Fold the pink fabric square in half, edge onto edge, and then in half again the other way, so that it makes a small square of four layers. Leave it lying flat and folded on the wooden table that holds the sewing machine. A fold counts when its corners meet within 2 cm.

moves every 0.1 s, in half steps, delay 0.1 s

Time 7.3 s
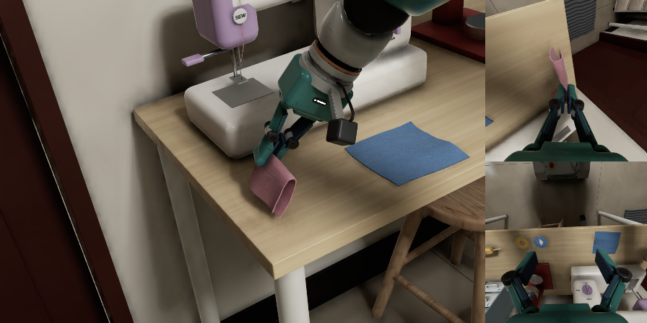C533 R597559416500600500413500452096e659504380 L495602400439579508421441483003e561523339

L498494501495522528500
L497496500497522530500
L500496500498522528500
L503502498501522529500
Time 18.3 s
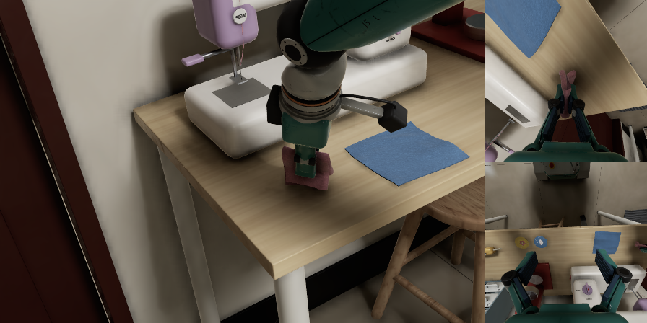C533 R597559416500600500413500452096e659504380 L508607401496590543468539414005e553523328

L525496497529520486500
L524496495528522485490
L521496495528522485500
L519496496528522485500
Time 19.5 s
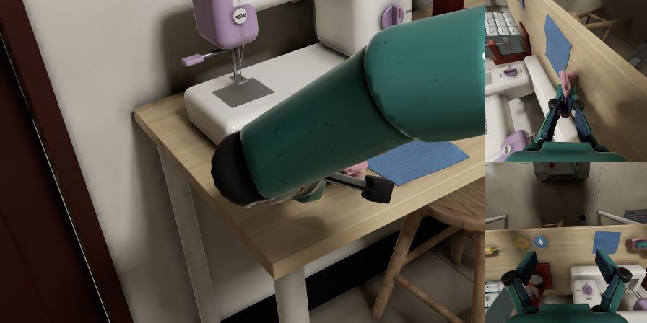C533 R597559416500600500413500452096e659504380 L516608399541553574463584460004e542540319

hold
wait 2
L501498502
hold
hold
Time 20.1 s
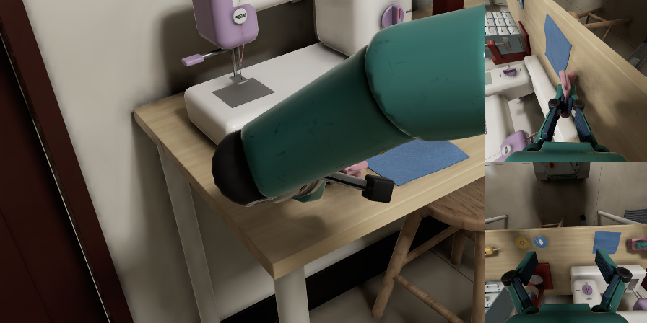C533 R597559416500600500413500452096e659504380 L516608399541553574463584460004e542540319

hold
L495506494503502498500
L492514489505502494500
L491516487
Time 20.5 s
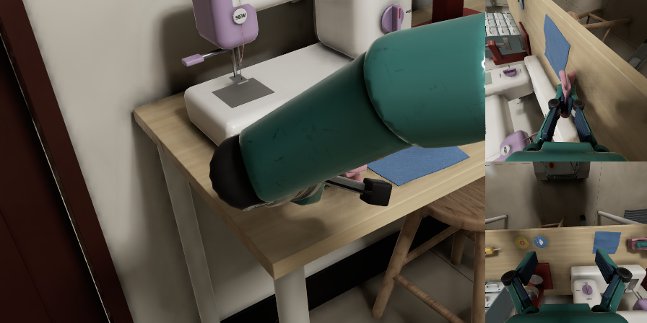C533 R597559416500600500413500452096e659504380 L516609399542552574464585461004e542541319

L492512489502498499510
L495504494
hold
hold
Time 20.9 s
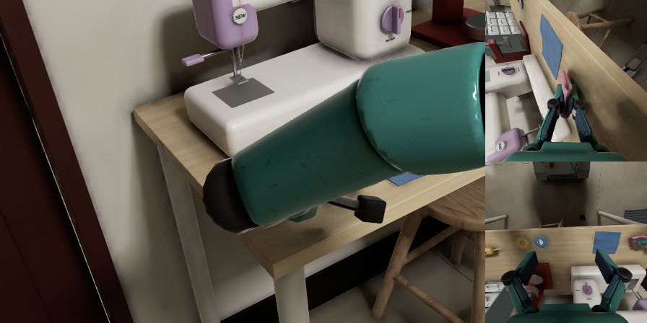C533 R597559416500600500413500452096e659504380 L514612397542550575465586462009e541545318

L500498497
hold
L502496499498500501514
L501492502490500510500
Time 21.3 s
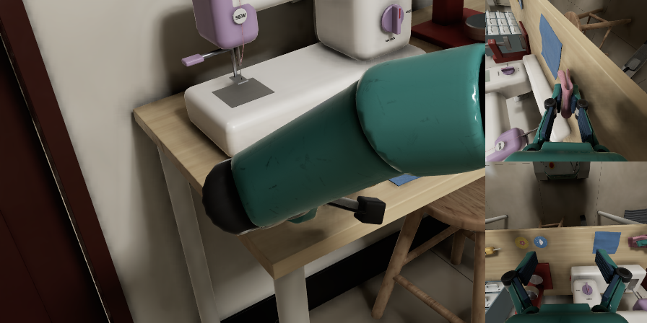C533 R597559416500600500413500452096e659504380 L514612397542551575465586462015e541545318

L501488502481502518525
L504486502475502523500
L504488502473500524522
L503492500471500525500
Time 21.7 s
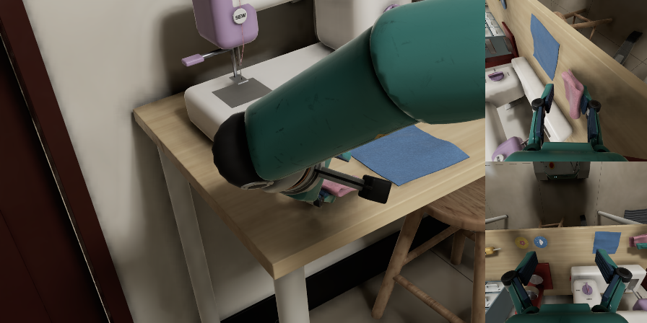C533 R597559416500600500413500452096e659504380 L515610397535566566454574450047e543538320

L500494500473500527509
L496496495474500526500
L492498489476500522500
L486500483478500521500
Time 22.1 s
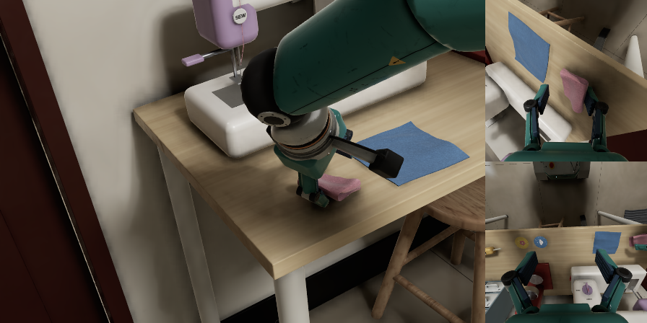C533 R597559416500600500413500452096e659504380 L514610397523582553444556439060e548528323

L480500480480500520500
L478492476480500520500
L480482475480496517500
L488468484484482509500
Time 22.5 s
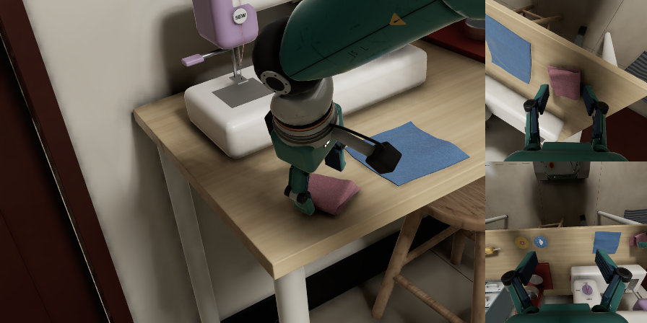C533 R597559416500600500413500452096e659504380 L510609392508592538437534431060e550525324

L496462495487464499500
L500472500487442492500
L503492500483426487481
L503502500482416486500
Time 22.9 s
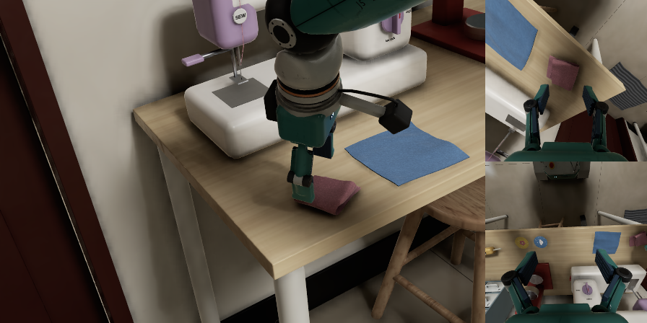C533 R597559416500600500413500452096e659504380 L509604391499596529463526411060e553520325

L504504502482414488464
L506500501482414488500
L506494501482414488500
L504490499483416487500
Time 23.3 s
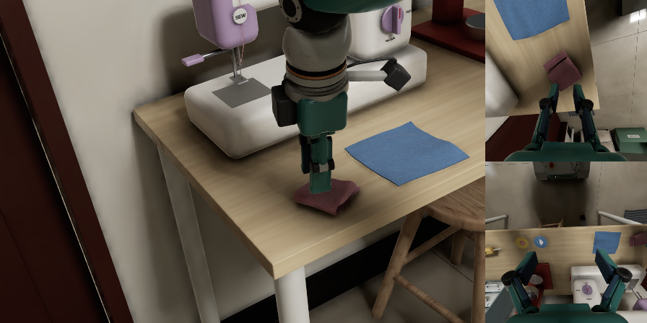C533 R597559416500600500413500452096e659504380 L509604392495599513526514404024e555522330

L504488499485422489500
L503490500487440492500
L503492500491460494500
L502494499496480498500
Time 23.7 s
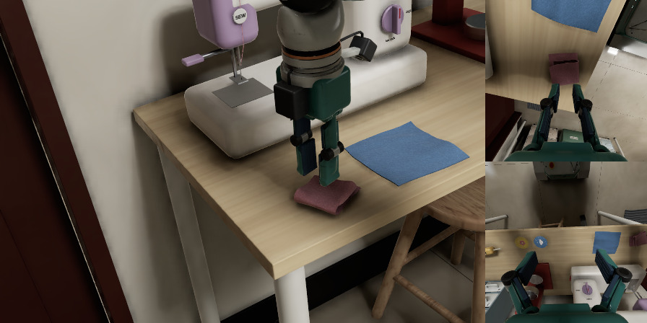C533 R597559416500600500413500452096e659504380 L510603392499600502567502426024e556529337

hold
L502496499500498500500
hold
L500498500
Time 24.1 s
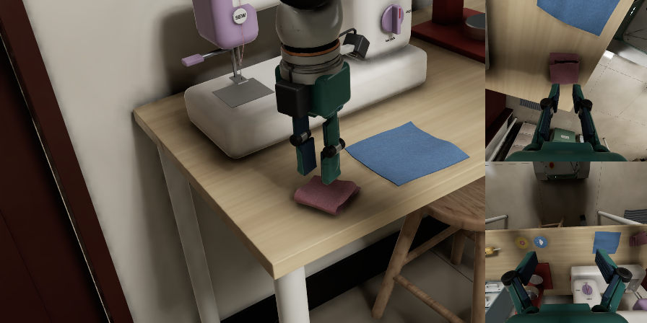C533 R597559416500600500413500452096e659504380 L510602392500600500574500433024e556531338

hold
hold
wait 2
L496506498
L490516497
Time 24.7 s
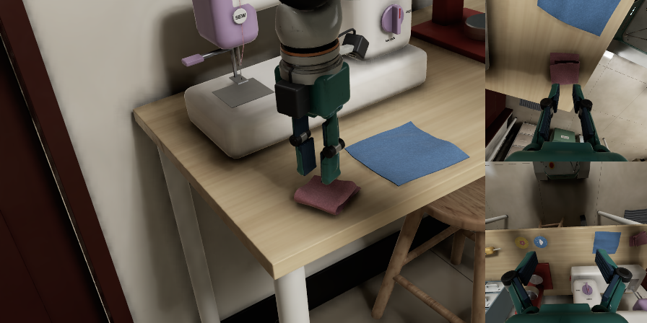C533 R597559416500600500413500452096e659504380 L510603392500600500574500433024e556531338

L488524494500498500500
L491526491
L495522494
L502516499
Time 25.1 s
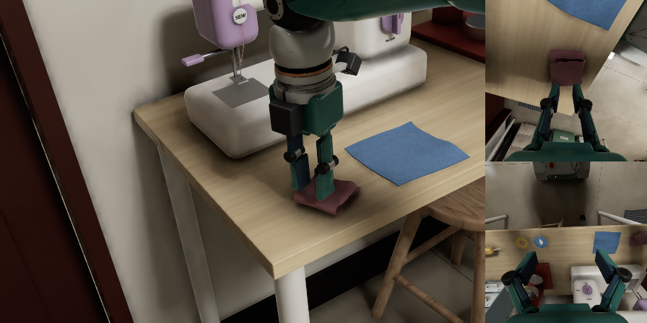C533 R597559416500600500413500452096e659504380 L508608391500600500575500434024e555534338

L505510504
L507508507
L509506509
L509504509
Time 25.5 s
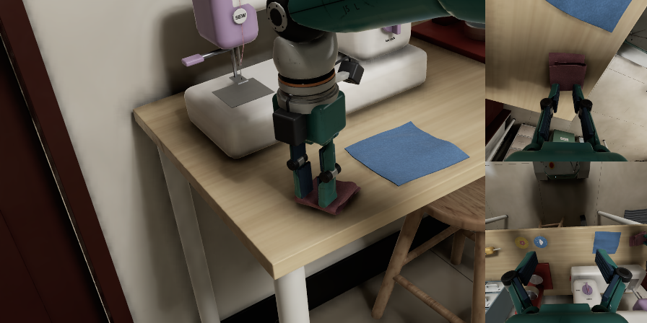C533 R597559416500600500413500452096e659504380 L509611392500600500575500433024e555536339

L510504507
L509504506
L505502504
hold
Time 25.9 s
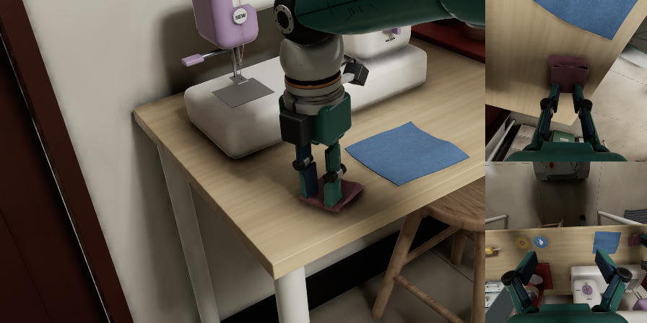C533 R597559416500600500413500452096e659504380 L511613394500600499575500433024e555537340

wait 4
L500496497
hold
hold
hold
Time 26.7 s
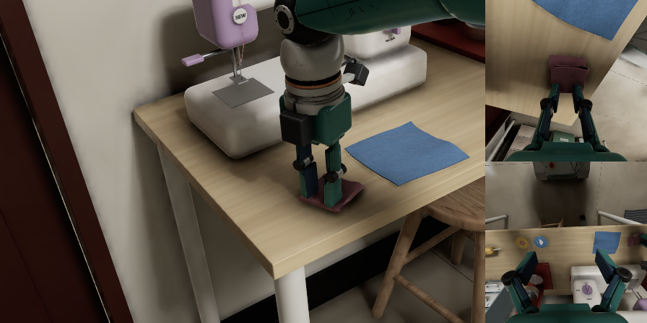C533 R597559416500600500413500452096e659504380 L511613393500600500575500433024e555537340

L502488499
L502478499
L503472500
L504470502500504500510
L504476502500522500500
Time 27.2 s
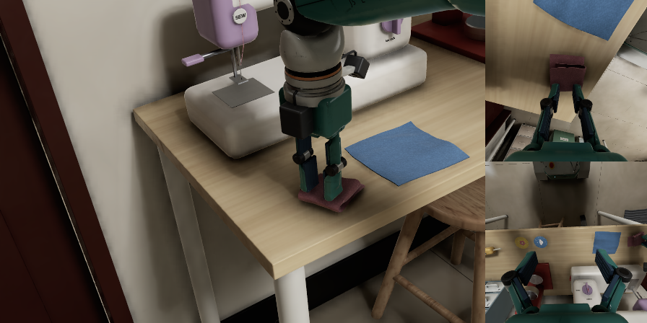C533 R597559416500600500413500452096e659504380 L511609394500600500575500433024e556535340

L506486501500544500526
L510496500500566500500
L513500501500582500532
L513502501500590500500
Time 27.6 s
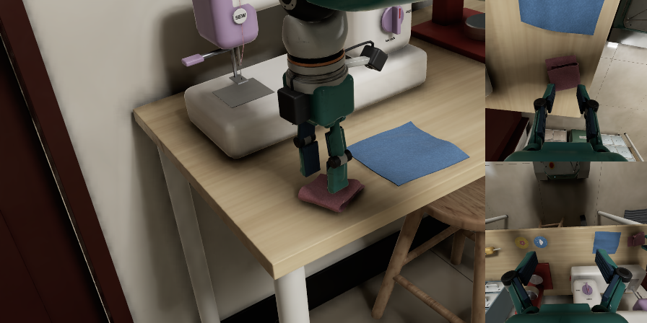C533 R597559416500600500413500452096e659504380 L512607394500600500551500414045e557533340

L513502501500592500522
L514502502500592500500
L514500502500590500512
L513500501500584500500
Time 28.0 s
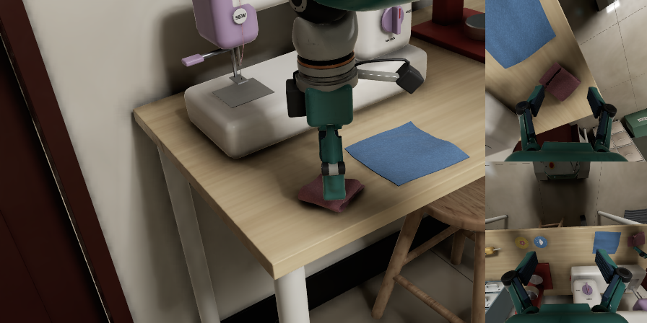C533 R597559416500600500413500452096e659504380 L515608395499600500486500401080e557531339

L510498500500574500500
L507498500500556500500
L507498500500538500500
L504498499499520498500
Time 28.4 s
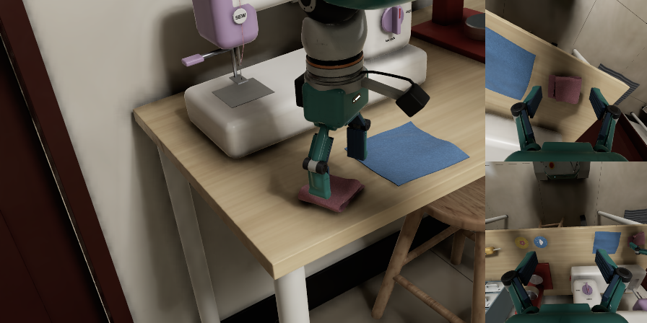C533 R597559416500600500413500452096e659504380 L517608395499600500437500422082e558529339

hold
hold
L494504505500498503492
L487510509498498504490
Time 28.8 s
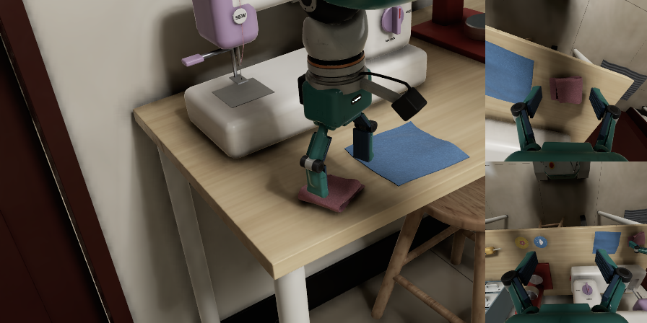C533 R597559416500600500413500452096e659504380 L517608395500600499430500428082e558530339

L488516511495500506500
L491518509495500506500
L496518505496500505500
L498516501495500504500
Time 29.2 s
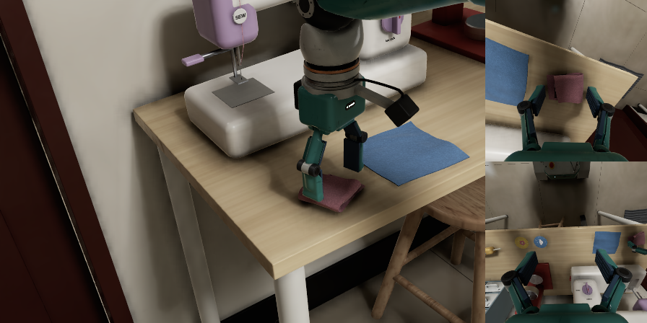C533 R597559416500600500413500452096e659504380 L515612397497600497431495428072e558536343

L500512500
L502510499
L500504500
L500502500
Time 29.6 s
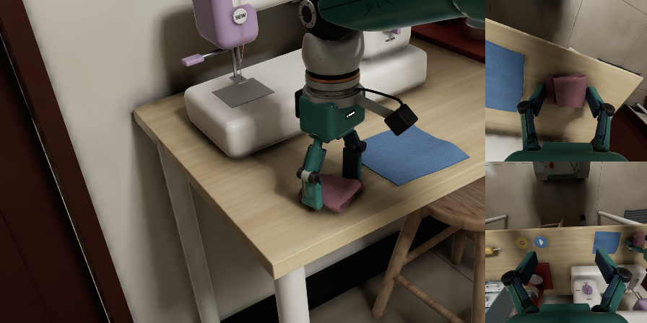C533 R597559416500600500413500452096e659504380 L515615398495600494431492428072e559539345

hold
hold
L500498497500500500493
hold
L500498497500500500492
